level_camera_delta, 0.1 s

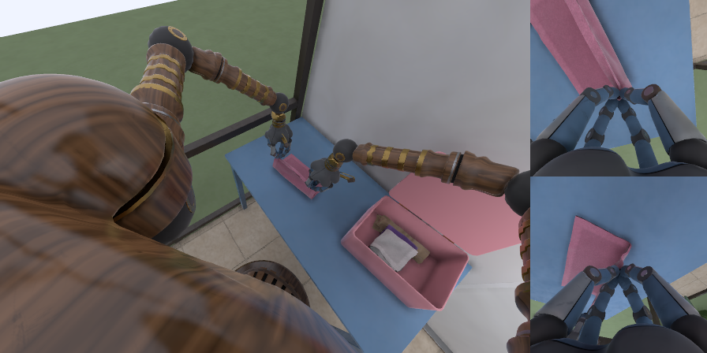R 227 787 443, -17 98 8, -90 -12 -42, 1, tips 0 -11 180, 12 4 180, 0 10 177, -10 0 179. L 69 786 626, 4 99 -16, -49 -12 -86, 5, tips 0 16 178, 13 2 180, 3 -9 178, -10 -3 179. Base. Head 35 58. Camera 1684, 0 85 53, 100 0 0

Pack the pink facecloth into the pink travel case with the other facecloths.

R511509509502500503499t500513493i481496489m500487492r516500491 L510508509499500500495t500491495i481499489m497513492r515503491 B500500500 E499500
